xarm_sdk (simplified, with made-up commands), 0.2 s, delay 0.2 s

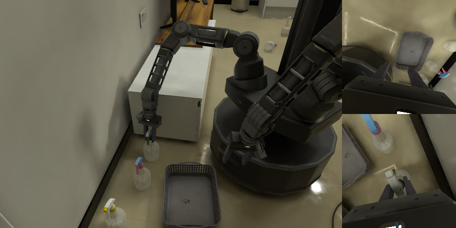R 534 -329 159, 14 9 -99, 56 -83 0, 30. L 414 129 360, 1 -22 -98, 80 -59 13, 62. Camera 927 495 1072, -42 -65 -64, -83 55 -2
right.set_servo_cartesian([533.9, -329.5, 158.7, 179.9, -9.8, 34.2])
right.set_gripper_position(232)
left.set_servo_cartesian([413.8, 129.1, 359.7, 172.1, 9.8, 52.4])
left.set_gripper_position(476)

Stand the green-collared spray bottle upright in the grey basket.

right.set_servo_cartesian([531.9, -318.3, 237.7, 180.2, -9.9, 38.5])
right.set_gripper_position(183)
left.set_servo_cartesian([413.7, 129.1, 359.7, 172.1, 9.8, 52.4])
